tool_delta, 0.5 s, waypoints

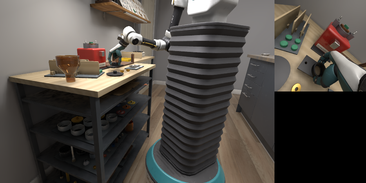R -153 132 999, 0 100 0, -93 0 37, 46, tips 16 16 125, 24 76 125, 6 77 125, -11 42 56, -22 42 51. Base. Camera 1025, 1 32 95, 100 -2 0

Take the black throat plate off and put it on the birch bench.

R500500530499501499486t503537489i498481495m500482494r501499501l501500501 B500500500
